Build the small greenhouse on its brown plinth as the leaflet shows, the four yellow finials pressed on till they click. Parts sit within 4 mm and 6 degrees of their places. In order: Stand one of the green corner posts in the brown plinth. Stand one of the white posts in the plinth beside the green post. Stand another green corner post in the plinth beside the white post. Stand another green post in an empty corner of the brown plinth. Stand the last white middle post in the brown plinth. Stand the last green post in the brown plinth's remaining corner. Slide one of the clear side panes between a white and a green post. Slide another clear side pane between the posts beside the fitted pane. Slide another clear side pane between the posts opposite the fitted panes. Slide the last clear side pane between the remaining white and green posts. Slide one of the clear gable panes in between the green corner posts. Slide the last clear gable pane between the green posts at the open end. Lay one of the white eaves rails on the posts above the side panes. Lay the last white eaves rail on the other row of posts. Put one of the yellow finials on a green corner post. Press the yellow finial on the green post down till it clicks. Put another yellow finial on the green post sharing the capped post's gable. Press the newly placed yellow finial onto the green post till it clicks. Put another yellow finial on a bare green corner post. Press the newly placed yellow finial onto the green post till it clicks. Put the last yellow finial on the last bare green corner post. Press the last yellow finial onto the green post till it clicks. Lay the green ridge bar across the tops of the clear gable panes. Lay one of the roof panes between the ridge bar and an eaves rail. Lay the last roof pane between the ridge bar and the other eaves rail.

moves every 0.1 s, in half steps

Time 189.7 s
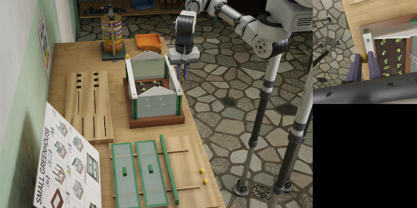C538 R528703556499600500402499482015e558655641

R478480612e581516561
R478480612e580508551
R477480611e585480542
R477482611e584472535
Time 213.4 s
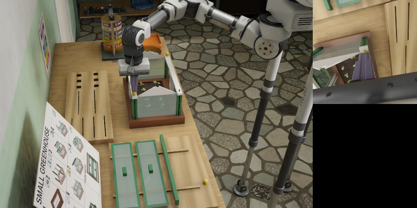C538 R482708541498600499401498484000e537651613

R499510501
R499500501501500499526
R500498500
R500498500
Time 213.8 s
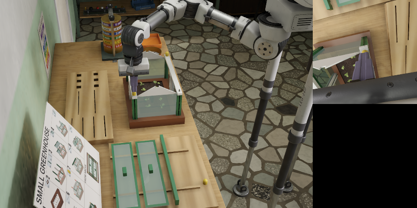C538 R482708541499600500401499484000e537651613

hold
hold
hold
hold
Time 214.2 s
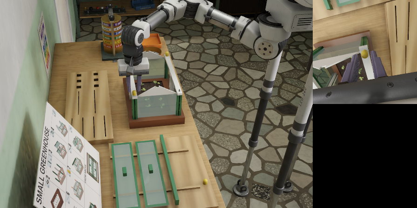C538 R481708541499600500401499484026e537651613

hold
hold
R500508500
R500518500
R500524500
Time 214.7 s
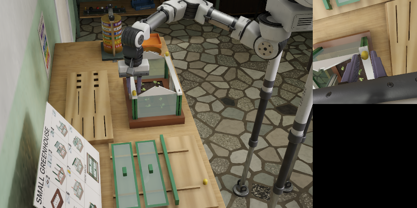C538 R481710541499600500401499484026e537652613

R500522500
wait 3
R500500500500500500474
hold
hold
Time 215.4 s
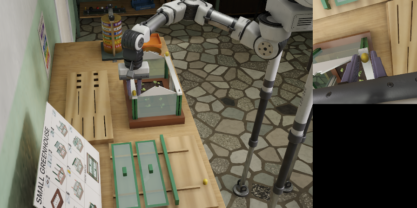C538 R481712541499600500401499484026e536654613

hold
hold
hold
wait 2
R500500500499500501500
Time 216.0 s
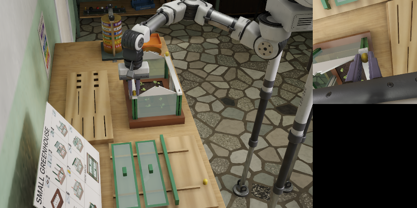C538 R481712541499600500401499484015e536654613

R500498500498500504500
R500496500498500507500e507490507
hold
hold
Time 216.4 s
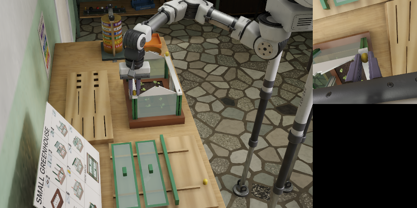C538 R482712541496600499401496484015e537652614

hold
R499502499
hold
R499504499
R499502499499500501513
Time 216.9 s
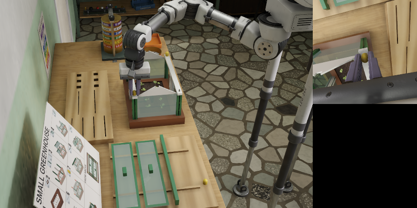C538 R481712541496600499401496484015e537653614

hold
hold
hold
R501496501
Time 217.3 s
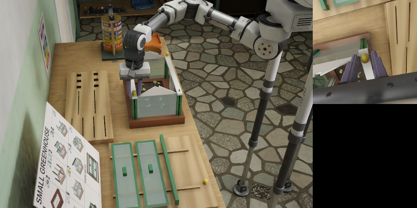C538 R481712540496600499401496484028e537653614

R501476501
R504458496501500501504
R522466471e499478487
R545494442501500499500e491486476
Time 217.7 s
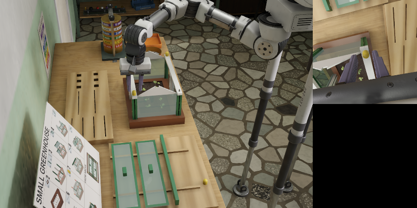C538 R483706539495600499401495484032e537650614

R561520422500500494500e483496464
R567534416499502493500
R569540415
R569542412500500497500e477512451
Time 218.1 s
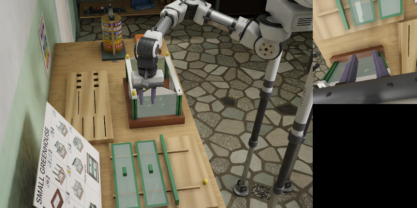C538 R494711525498600499401498485032e534651606

R569540412e477506442
R569540412
R569540415
R567540414e480514431
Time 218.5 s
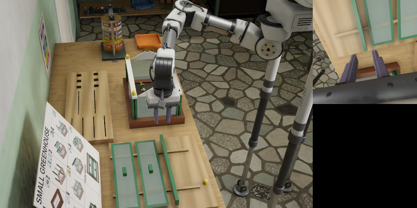C538 R510720505499600499401499485032e529653594

R567540414
R567540414
R569540415
R567540414e492518412
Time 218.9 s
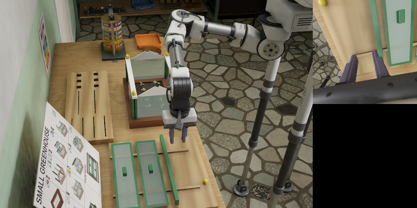C538 R524728488499600499401499485032e526657578

R567540414e497518408
R567540414e502518405
R567540416
R561538422
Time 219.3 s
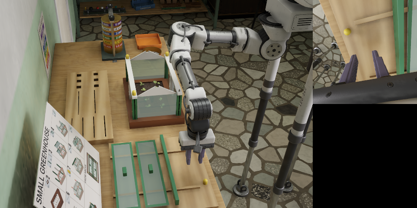C538 R538736470499600499401499485032e526661559

R548528437
R536520456
R519512477
hold
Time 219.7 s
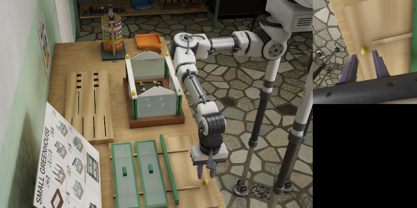C538 R545741460499600499401499485032e528665548

R499500499501500501500
hold
hold
R500516506e498502504
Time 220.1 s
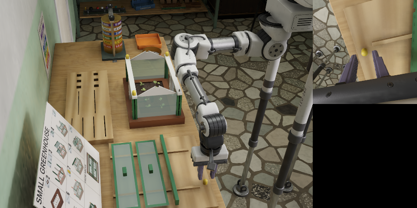C538 R545741460499600500401499485032e528665547

R500530508e498506504
R498538507
R499534501
R500522500
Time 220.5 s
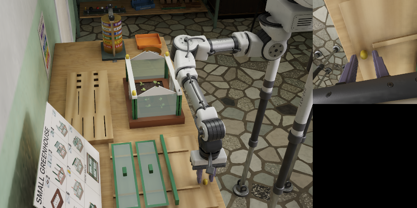C538 R545748461499600500401499485032e528668548

hold
hold
R500500500500500500468
hold
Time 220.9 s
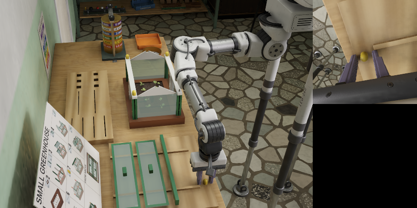C538 R545749461499600500401499485032e528668547

hold
hold
hold
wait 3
R500478506
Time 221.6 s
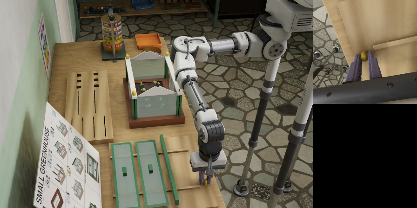C538 R545749461499600500401499485015e528669547

R496458517
R488448549500498500500e491462552
R481454580503494500500e488460576
R478454597e489460600
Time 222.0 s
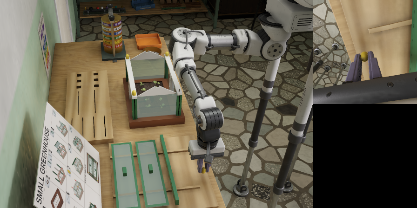C538 R543740470498600500401498483015e526662557

R479454601e494466603
R477454602e501466608
R477454602e508468609
R477454602e515470611
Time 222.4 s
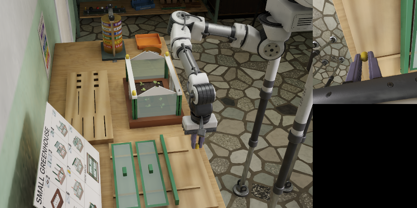C538 R539731491498600500402498482015e526655578

R479454601e523470607
R479454601500500500500e531470607
R479454601e538474609
R477454602e545478605
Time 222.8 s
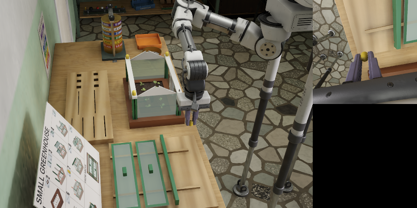C538 R534721511498600500402498482015e532650601

R477454602e551480603
R477454602e557484597
R479454601e561488593
R478456597e563490583
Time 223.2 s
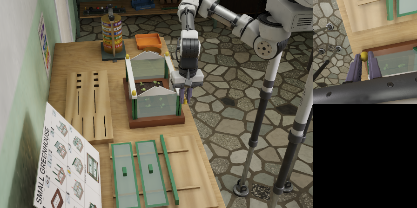C538 R530712532498600500402498482015e543646621

R479458590e562492573
R483468573e551494556
R489476553
R493488528
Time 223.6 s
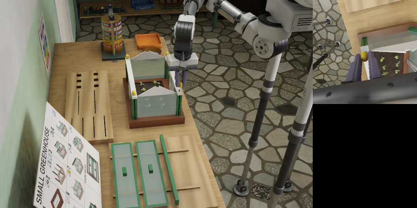C538 R526705547498600501402498482015e554645633

R498496510
hold
hold
R500512500499504499500
